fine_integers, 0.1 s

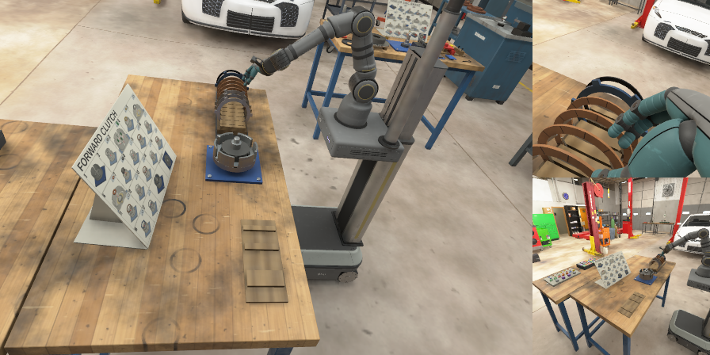R 531 -76 1037, 50 -4 -87, -2 -100 4, 31, tips 13 17 105, 20 61 106, 5 61 105. Base. Camera 687 1273 1660, -19 -75 -63, -98 10 17
53076,-7596,103712,29924,-86,7978,3127,1254,1726,10459,2034,6122,10571,527,6105,10535,0,0,0

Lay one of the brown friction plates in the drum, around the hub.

53059,-7764,100780,29932,-188,7937,3123,1224,1720,10438,2037,6117,10573,530,6110,10531,-3,4,0
